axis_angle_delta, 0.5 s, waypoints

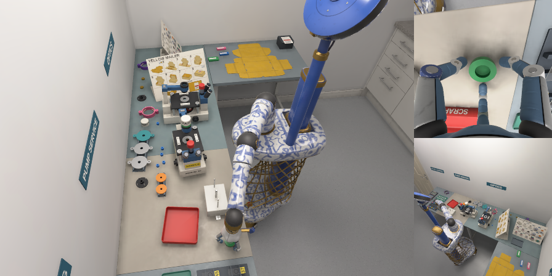R 347 571 821, 0 -1 -100, 59 81 0, 65, tips 0 -40 147, 35 20 146, -35 20 146. Base. Camera 524 1031 2093, -10 -66 -75, -99 14 0

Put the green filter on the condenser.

position: 0.0 0.0 -0.2; rotation: 0.87 -0.40 0.28 0.1; gripper: 5.5; thumb: 0.0 0.5 -0.1; index: -0.4 -0.2 0.0; middle: 0.4 -0.2 0.0
base: 0.0 0.0 0.0
